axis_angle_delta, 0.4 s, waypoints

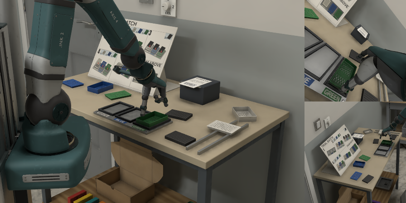R 360 300 60, 0 2 -100, 75 66 1, 70, tips 15 -11 123, 15 104 124, 6 43 74. Base. Camera 249 -1015 581, 7 93 -35, 100 -8 0

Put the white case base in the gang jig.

position: 9.3 1.2 1.0; rotation: 0.67 -0.36 -0.65 17.8; gripper: 6.5; thumb: 0.0 0.4 0.2; index: 0.0 -0.4 0.2; middle: 0.0 0.0 0.0
base: 0.0 0.0 0.0
